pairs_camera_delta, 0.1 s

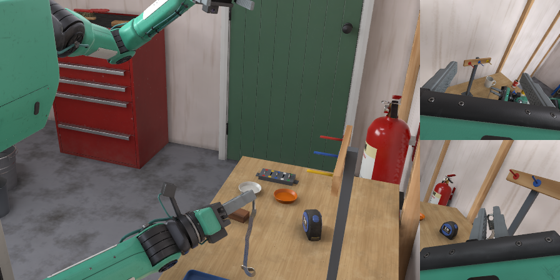R 77 117 916, 85 -42 33, 27 -21 -94, 12. L 47 -335 1090, 42 46 -78, -89 5 -45, 110. Camera 1563, 1 -90 -44

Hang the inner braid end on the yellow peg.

R: position x=+4 y=-9 z=-20 rotation rx=+7.4 ry=+5.0 rz=-2.1 grip=-12 | L: position x=+0 y=+0 z=+0 rotation rx=+0.0 ry=+0.0 rz=-0.1
